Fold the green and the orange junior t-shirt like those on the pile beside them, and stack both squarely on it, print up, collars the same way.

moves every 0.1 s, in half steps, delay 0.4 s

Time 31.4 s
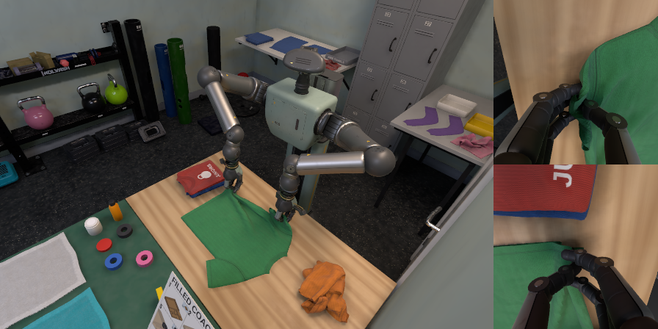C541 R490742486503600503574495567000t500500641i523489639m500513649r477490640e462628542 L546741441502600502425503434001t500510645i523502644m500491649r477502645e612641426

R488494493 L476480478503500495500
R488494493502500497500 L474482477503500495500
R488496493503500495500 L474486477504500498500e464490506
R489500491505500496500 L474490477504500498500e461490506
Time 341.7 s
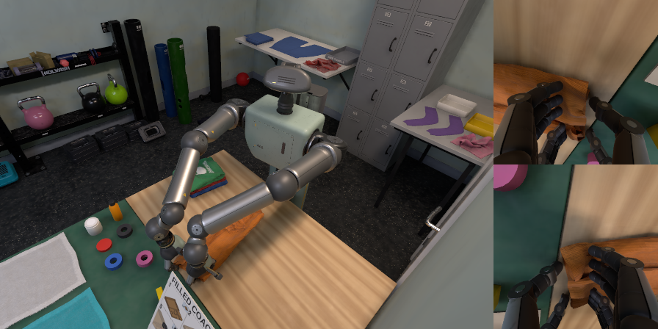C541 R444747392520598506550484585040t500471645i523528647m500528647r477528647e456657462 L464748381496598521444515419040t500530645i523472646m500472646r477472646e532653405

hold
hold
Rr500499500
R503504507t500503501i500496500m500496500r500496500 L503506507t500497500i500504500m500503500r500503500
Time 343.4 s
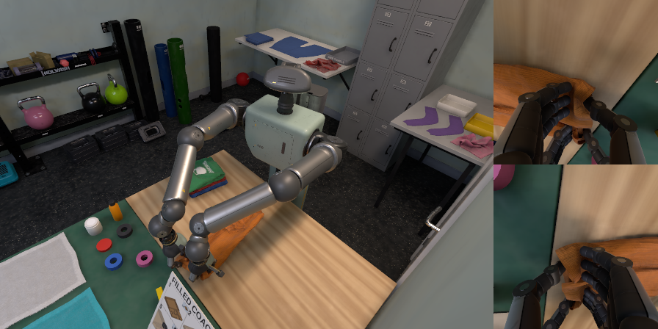C541 R446747395520598505550485585018t500478645i523514647m500514647r477514647e452654464 L465748384497598521444516419017t500520644i523486646m500485646r477485646e534651403

R504502509t500505500i500495500m500495500r500494500 L505504508t500496500i500502501m500505500r500505500
R503502507t500505500i500495500m500495500r500494500 Lt500496500i500502501m500505500r500505500
R502504504t500506500i500495500m500495500r500494500 Lt500495500i500502501m500505500r500505500
Ri500495500m500494499 L501504503t500495500i500502502m500506500r500505500
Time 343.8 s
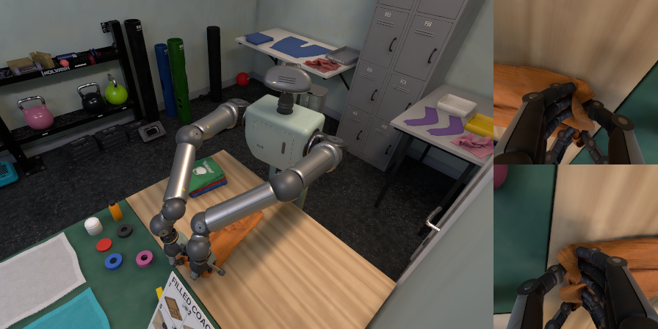C541 R447747396520598506550485585008t500483645i523508646m500508647r477507647e451653465 L466748385497598521444516419008t500516645i523491645m500490647r477491647e535651403

Rt500503499i500499500m500497499r500498499 Lt500494500i500502501m500507499r500505500
Rt500510496i500496498m500493497r500496497 Lt500498499i500503501
Rt500515494i500493497m500490496r500493497 Lt500493497i500501499r500503498
Rt500518491i500491496m500489495r500492496 Lt500487494i500505498m500509496r500506497
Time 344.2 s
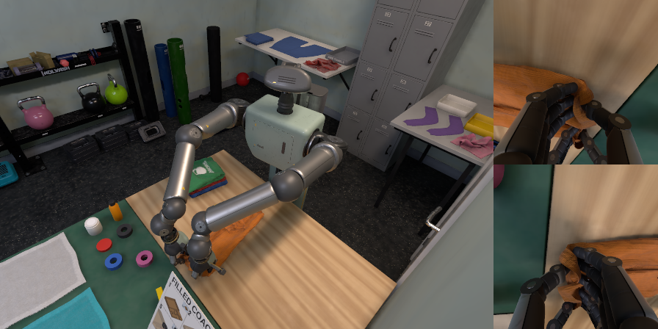C541 R447747396520598506550485585004t500485646i523504647m500506648r477501647e451653465 L466748385497598521444516419004t500514646i523494646m500493648r477496647e536650403

Rt500517492i500493497 Lt500481492i500507497m500512495r500508496
R502504504r500496498 Lt500481492
Lm500513494
Rr500498499
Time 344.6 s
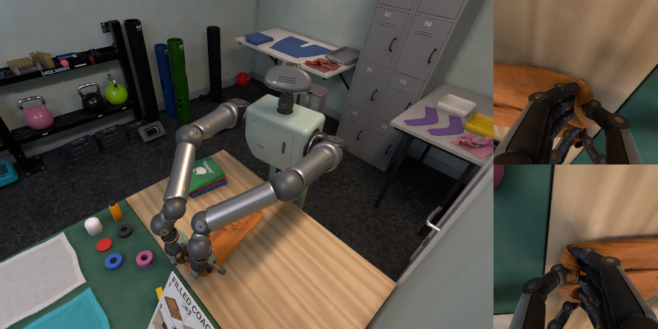C541 R447747396520598506550485585002t500487646i523500646m500506648r477496645e451653465 L466748385497598521444516419002t500514646i523496645m500494648r477500646e535651403

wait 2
R501494506 L502494504499500502500
R503482507497502501500 L504482505498500503500
R506468509493506503500t500514494i500497499m500489496r500499500 L506468506494502506500
R507456511491508504500t500509497i500501500m500491497r500501501 L507454511494502506500
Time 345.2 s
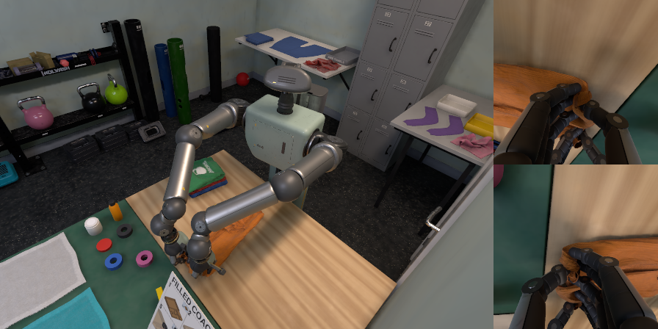C541 R447747396520598506550485585002t500487645i523499645m500507648r477494644e451653465 L466748385497598521444516419001t500511645i523499644m500492649r477502645e536651403

R509452515492506502500t500507497m500492497r500502501 L509450515494502506500
R509454515493504503500 L511454516494500506500
R511458516492504505500 L514458516494500506500
R516458519492502505500 L515458518491500506500
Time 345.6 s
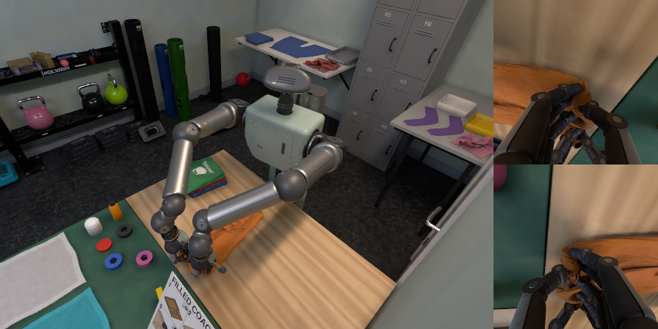C541 R447743397519598502552488584001t500488645i523498645m500508648r477495644e445647470 L467743386494598518443512419001t500511645i523501644m500491649r477503645e541645401

R519458523492500505500 L516458524491498506500
R519460526492500505500 L519460526492498505500
R520464529491502506500 L521464527492500505500
R520470529491502506500 L520468529491500506500
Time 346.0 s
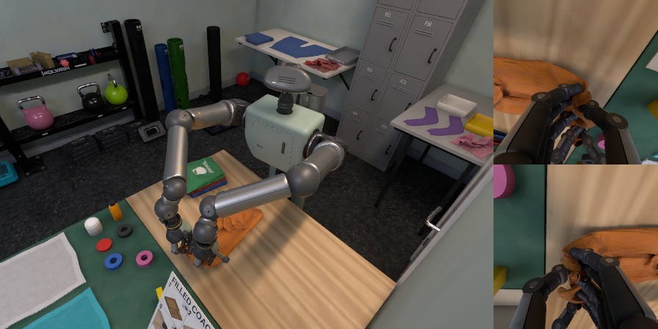C541 R449733400516599496555494583002t500488645i523500645m500508648r477497645e439640478 L469734389490599514442505419001t500511645i523501644m500491649r477503645e549637398

R522470530490500505500 L522470530491500506500
R525472532490500505500 L523472531491498506500
R523476531492502505500 L523476531491498506500
R521480527493502503500 L522480530492500505500
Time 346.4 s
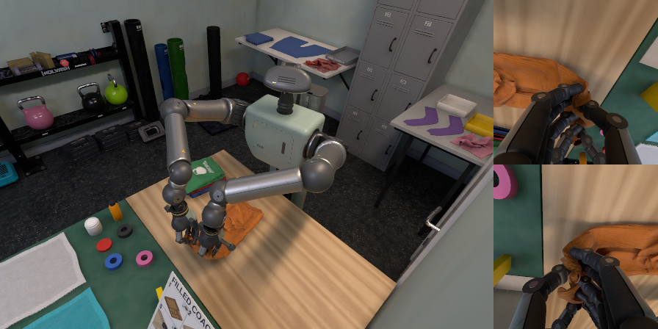C541 R453725405511599489556502583002t500488645i523500645m500508648r477497645e434634487 L473726394485599507443497418001t500510645i523501644m500491649r477503645e558631397

R518486520495500504500 L517486522495500504500e515486502
R511492516496500502500 L510490514496500502500
R506496509 L507496507
hold
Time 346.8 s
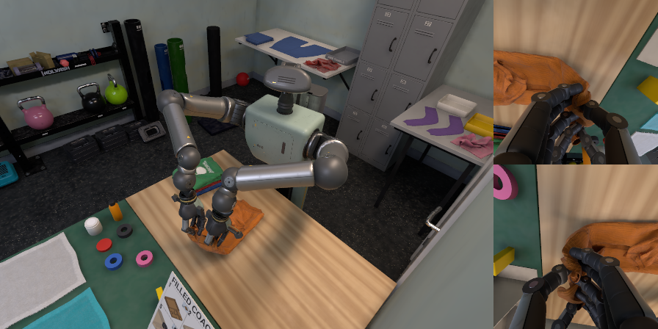C541 R458719411507598483556510582002t500489645i523500645m500508648r477497645e430631494 L477720400480598500444489418001t500510645i523501644m500491649r477503645e565627396

hold
hold
Rt500507497i500499500m500491497 L501498503
Rt500508497
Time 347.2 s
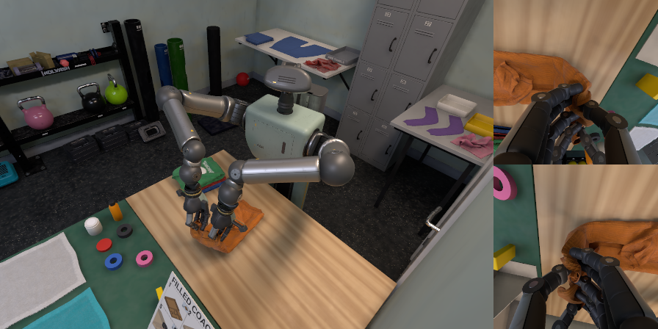C541 R460718414506598480556513582002t500489645i523500645m500508648r477497645e429630496 L479719403479598498444486418001t500510645i523501644m500491649r477504645e566626397

R501498503m500491496r500499499
L502498501
hold
R502498501499500502500
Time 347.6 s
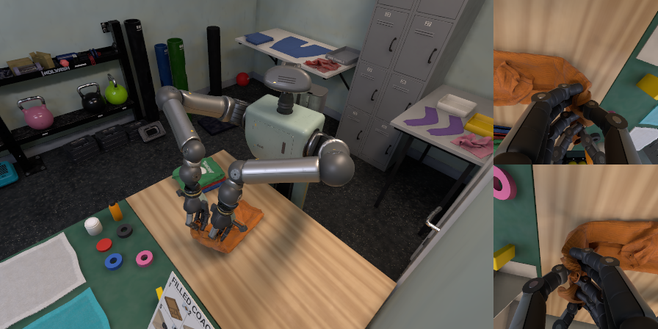C541 R460718414506598480556513582001t500489645i523500645m500508648r477497645e429630496 L479719403479598498444486418001t500510645i523501644m500491649r477504645e566626397

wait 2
B499500500
B491500500
B478500500
L505494508499500502500 B463501500
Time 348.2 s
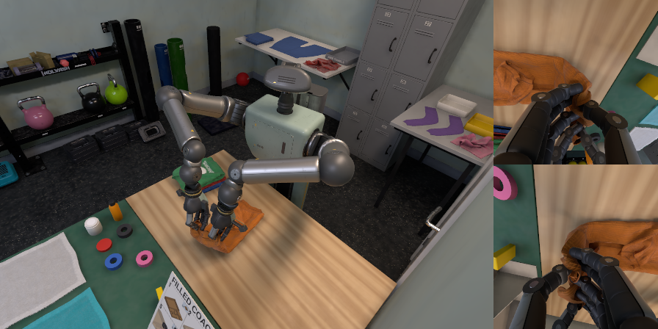C541 R460718414505598480556514582001t500489645i523500645m500508648r477496645e429630496 L479719403479598498444486418001t500510645i523501644m500491649r477504645e566626397

B451501500
B444501500
L503498502 B445500500
B451500500
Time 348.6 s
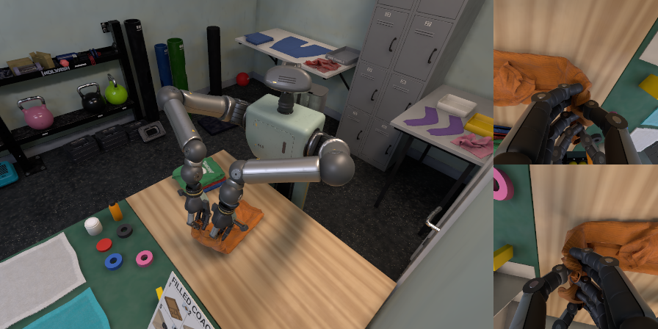C541 R463719418506598480556513582001t500489645i523500645m500508648r477496645e434630503 L482719407479598498444487418001t500510645i523501644m500491649r477504645e572625404

B461500500
B475501500
B490501500
hold
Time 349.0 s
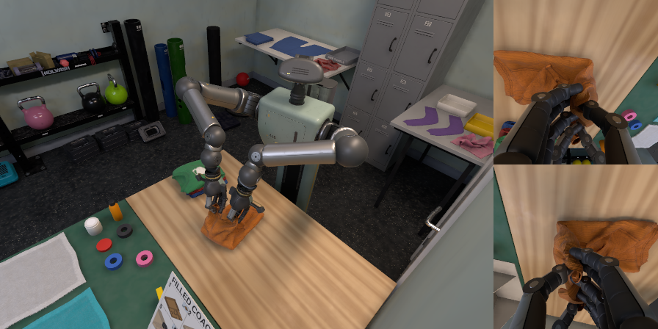C541 R478717438505598479556514582001t500489645i523500645m500508648r477496645e449630522 L498718427478598497444485419001t500510645i523501644m500491649r477504645e586626422

hold
hold
hold
hold
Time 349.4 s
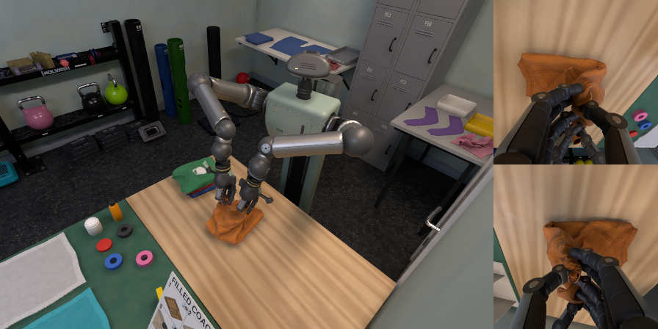C541 R484718445505598480556514582001t500489645i523500645m500508648r477496645e453630527 L503718434479598498444486418001t500510645i523501644m500491649r477504645e590626428

hold
hold
hold
hold
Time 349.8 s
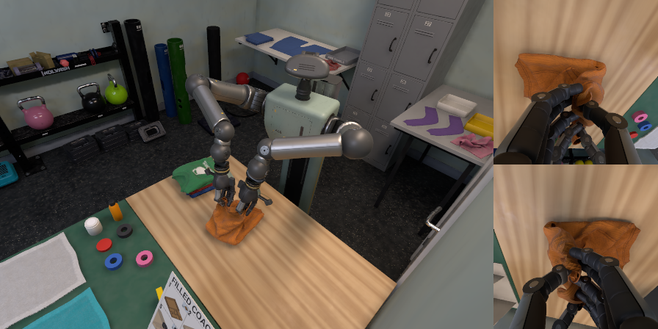C541 R483718445505598480556514582001t500489645i523500645m500508648r477496645e453630527 L503719433479598498444486418001t500510645i523501644m500491649r477504645e590626428

R506500509497502501500 L506500509497500501500
R511504516496502502500 L509504515495500504500
R516508524494504506500 L513510520494502506500
R520512529491504506500 L517514522491502506500
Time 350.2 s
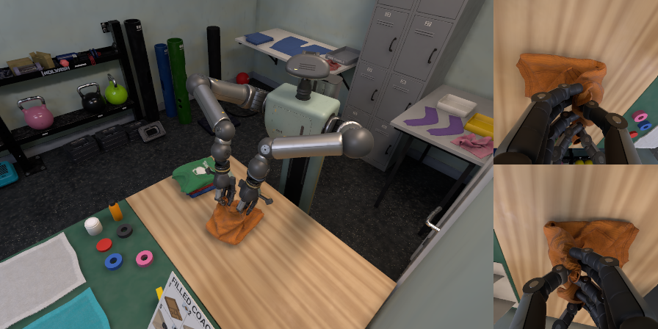C541 R483718444505598480556514582001t500489645i523500645m500508648r477496645e453630527 L503719433479598498444486418001t500510645i523501644m500491649r477504645e590626428

R519514530491504506500 L518518525490502505500
R519516530491506506500 L518518525491502506500
R518518528491506506500 L516520524491502506500
R518520525492504505500 L515522521491500506500
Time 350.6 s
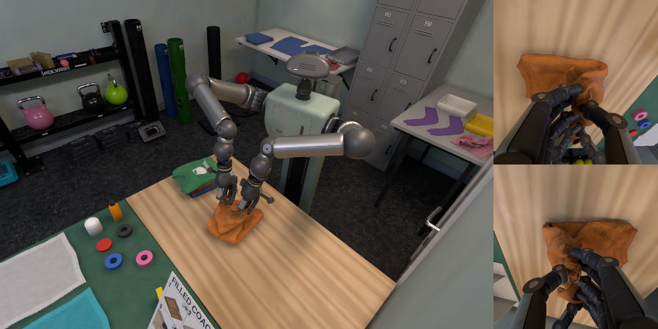C541 R486720448502597476557518580001t500489645i523500645m500508648r477496645e451630530 L505720436476597494444481419001t500510645i523501644m500491649r477504644e592626427

R518522525492502505500 L515524518491500506500
R515524526491502506500 L513524517491500506500
R513526525490502508500 L513524517491498506500
R514528523491500506500e501508491 L513526517491498506500
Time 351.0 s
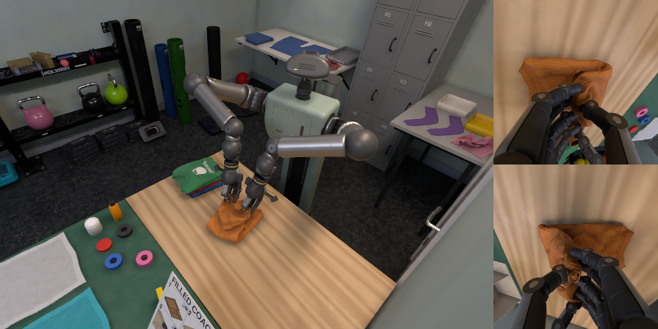C541 R489723454496595470559527576001t500489645i523500645m500508648r477496645e449631531 L508725441471595488444473422001t500510645i523501644m500491649r477504644e593627426

R513528520491500506500e502508489 L511528516491500506500
R512528519490502505500e502512485 L510528514491500506500e482508503
R510530518491502506500 L512528512491498506500
R508530517492500505500 L509526512491498506500
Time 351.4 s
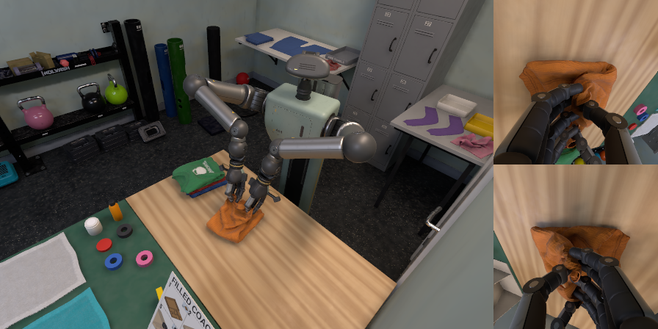C541 R492729458491593463559535573001t500489645i523500645m500508648r477496645e449633530 L510730444467592481446465424001t500510645i523501644m500491649r477504644e591629425

R508530514494500506500 L508528510
R507524511495502504500 L505524508495500504500
R506518509495500504500 L506518506495500504500
R503512507496500502500 L506512506496500502500
